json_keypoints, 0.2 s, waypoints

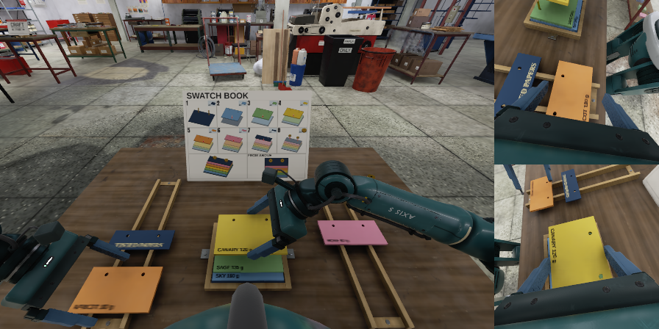R 357 -14 81, -1 66 -75, 100 1 -1, 99. L 254 274 57, -3 -67 -74, -100 3 1, 102. Base. Head 0 39. Camera 115 0 477, 77 0 -64, 0 -100 0
{"right": {"points": [358.6, -93.8, 170.7, 297.8, -14.5, 81.5, 416.8, -13.6, 80.6]}, "left": {"points": [257.6, 354.7, 145.1, 193.5, 275.6, 57.1, 315.5, 272.0, 56.0]}, "base": [0.0, 0.0, 0.000], "head": [0.001, 0.689]}

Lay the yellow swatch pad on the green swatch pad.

{"right": {"points": [360.6, -88.8, 163.8, 305.3, -8.8, 75.2, 413.3, -7.4, 74.9]}, "left": {"points": [257.5, 353.8, 145.1, 193.4, 274.7, 57.1, 315.3, 271.2, 56.0]}, "base": [-0.5, 0.3, 0.000]}
